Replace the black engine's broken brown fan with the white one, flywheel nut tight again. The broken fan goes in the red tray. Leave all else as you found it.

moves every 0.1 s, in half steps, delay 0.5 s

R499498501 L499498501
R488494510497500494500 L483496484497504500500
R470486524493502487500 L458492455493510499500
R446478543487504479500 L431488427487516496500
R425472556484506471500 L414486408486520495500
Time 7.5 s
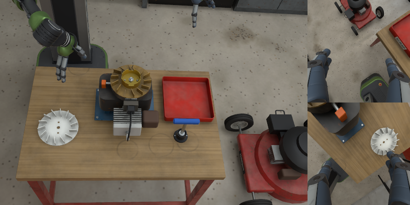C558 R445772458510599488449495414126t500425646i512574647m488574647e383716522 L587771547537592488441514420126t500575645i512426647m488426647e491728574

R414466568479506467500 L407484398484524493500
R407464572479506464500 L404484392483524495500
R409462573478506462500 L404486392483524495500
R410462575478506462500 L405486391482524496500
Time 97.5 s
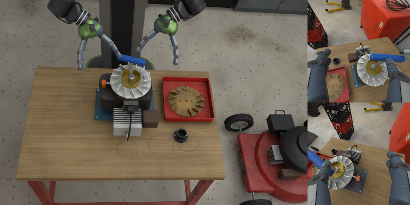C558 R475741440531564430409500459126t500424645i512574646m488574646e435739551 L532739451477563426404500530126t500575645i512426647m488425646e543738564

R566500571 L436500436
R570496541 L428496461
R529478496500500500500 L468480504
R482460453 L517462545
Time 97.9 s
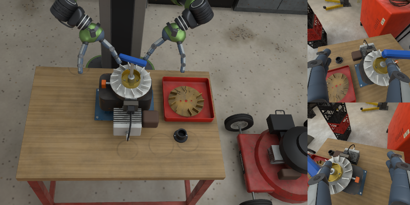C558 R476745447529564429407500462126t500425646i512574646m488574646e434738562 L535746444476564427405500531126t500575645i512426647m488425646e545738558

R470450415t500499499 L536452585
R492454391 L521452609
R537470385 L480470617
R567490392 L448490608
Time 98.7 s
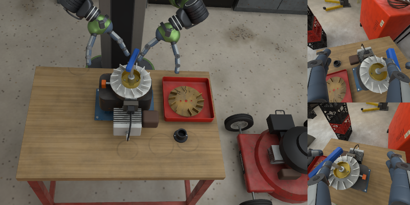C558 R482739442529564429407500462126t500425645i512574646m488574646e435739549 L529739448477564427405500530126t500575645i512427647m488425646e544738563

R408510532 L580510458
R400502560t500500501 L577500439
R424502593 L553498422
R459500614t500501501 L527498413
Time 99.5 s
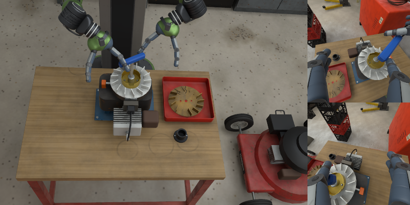C558 R479745435529564429407500462126t500424645i512574646m488574646e435739551 L533746453476564427405500531126t500576645i512427647m488425646e542738565

R529478496 L468480504
R482460453t500499499 L517462545
R470450415 L536450585
R492454391 L521452609
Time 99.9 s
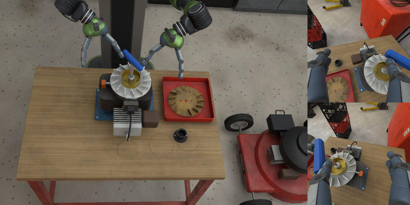C558 R480746454529564429407500462126t500426646i512574646m488574646e432737567 L531746438476564427405500531126t500575645i512427647m488425646e546739553

R537470385 L480470617
R567490392 L448492608
R572528424 L440528578
R549558460 L456558544
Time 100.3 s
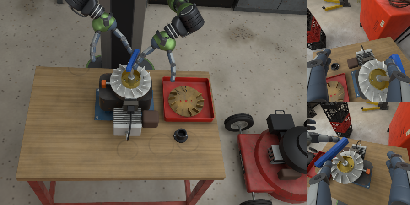C558 R483742451529564429407500462126t500425646i512574646m488574646e433738561 L528742439477564427405500531126t500575645i512427647m488425646e545739555

R496554489 L506554508
R444532508 L555532484
R408510532 L580508458
R400502560 L577500439
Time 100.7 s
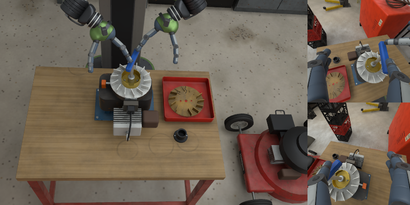C558 R490739432529564429407500462126t500425645i512574646m488574646e438738541 L524739458477564427405500530126t500575645i512427647m488425646e543736573

R424502593 L553498422
R459500614t500501501 L528498414
R502498616 L495498412
R533498604 L466498419
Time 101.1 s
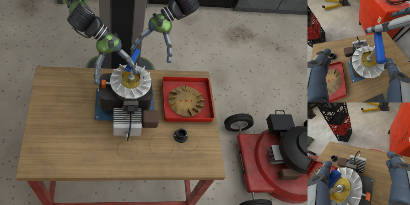C558 R487745431529564429407500462126t500425645i512574646m488574646e437738544 L526746458476564427405500531126t500576645i512427647m488425646e542736573

R562498576 L438498437
R575500547 L424498457
R560498525 L437498478
Rt500499499
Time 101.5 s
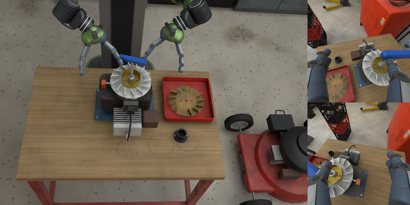C558 R476746444529564429407500462126t500425646i512574646m488574646e434738561 L535746445476564427405500531126t500576645i512427647m488425646e545738558

hold
Rt500498499
hold
hold
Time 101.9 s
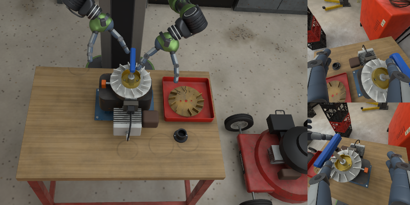C558 R485746456529564429407500463126t500426646i512574646m488574646e430736568 L526746435477564427405500531126t500575645i512427647m488425646e546739551

R471480473 L529480527
R446460439 L553462555
R454450406 L552450588
R486454389t500501500 L524454609
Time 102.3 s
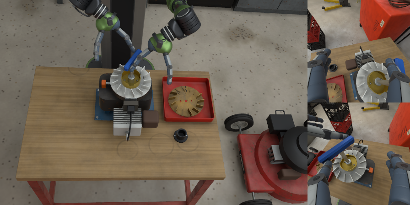C558 R488745457529564429407500462126t500425645i512574646m488574646e429736568 L523746435477564427405500531126t500575645i512427647m488425646e546739551

R534470385 L479470615
R566490394 L447490610
R570526426 L439528579
R551556462 L457558545
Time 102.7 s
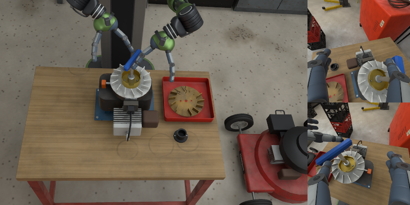C558 R483742452529564429407500462126t500424645i512574646m488574646e433738561 L528742439476564427405500531126t500575645i512427647m488425646e545739555

R498554490 L508554509
R445532506 L557532482
R409510531 L580510458
R400502560 L577500439
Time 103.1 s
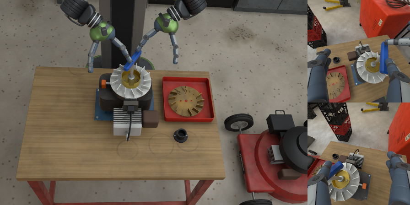C558 R488738433529564429407500462126t500425645i512574646m488574646e438738541 L525738457477564427405500530126t500575645i512427647m488425646e543736572

R424502593 L553498422
R457500616 L528498414
R502498616 L492498413
R534498602 L466498419
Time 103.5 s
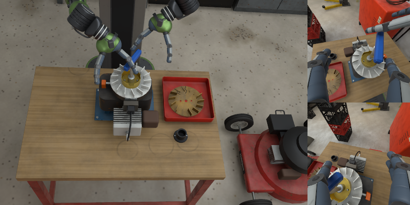C558 R487745431529564429407500462126t500425645i512574646m488574646e437738544 L526746458476564427405500531126t500575645i512427647m488425646e542736573

R563498574 L438498437
R569496542 L430494462
R529478496 L468480504
R482460453t500499500 L517462545
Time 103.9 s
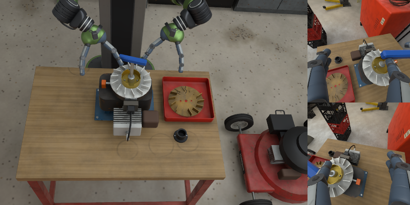C558 R476746445529564429407500462126t500425645i512574646m488574646e434738561 L535746445476564427405500531126t500575645i512427647m488425646e545738558

R470450415 L536452585
R492454391 L521452609
R537470385 L480470617
R567490392 L448490608
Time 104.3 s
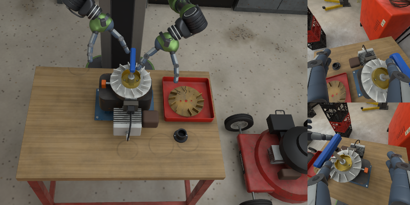C558 R485745456529564429407500462126t500426645i512574646m488574646e430737567 L526745436477564427405500531126t500575645i512427647m488425646e546739552

R570528426 L440528578
R549556460 L456558544
R496554489 L506554508
R444532508 L555532484
